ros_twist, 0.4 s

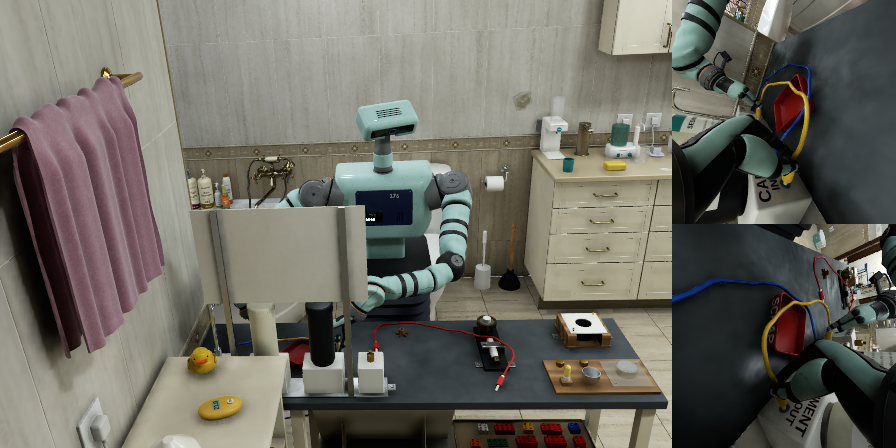R 504 -370 55, 42 -17 -89, -12 96 -24, 0, tips 12 31 105, 13 47 106, 6 37 54. L 506 -149 60, 35 -4 -94, 12 99 0, 0, tips 13 -32 105, 14 -47 107, 6 -37 56. Base. Camera 1912 -23 1089, -91 -7 -41, -5 100 -5

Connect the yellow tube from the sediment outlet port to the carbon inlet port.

right_twist: {linear: {x: 0.000, y: 0.000, z: 0.001}, angular: {x: 0.00, y: 0.00, z: 0.00}}
right_gripper: {position: 0.000}
right_thumb: {thumb_x: 0.000, thumb_y: 0.000, thumb_z: 0.000}
right_index: {index_x: 0.000, index_y: 0.000, index_z: 0.000}
right_middle: {middle_x: 0.000, middle_y: 0.000, middle_z: 0.000}
left_twist: {linear: {x: 0.003, y: -0.012, z: -0.021}, angular: {x: 0.00, y: 0.00, z: 0.00}}
left_gripper: {position: 0.000}
left_thumb: {thumb_x: -0.001, thumb_y: -0.005, thumb_z: -0.003}
left_index: {index_x: -0.001, index_y: 0.003, index_z: 0.000}
left_middle: {middle_x: 0.000, middle_y: 0.000, middle_z: 0.000}
cmd_vel: {linear: {x: 0.000, y: 0.000}, angular: {z: 0.000}}
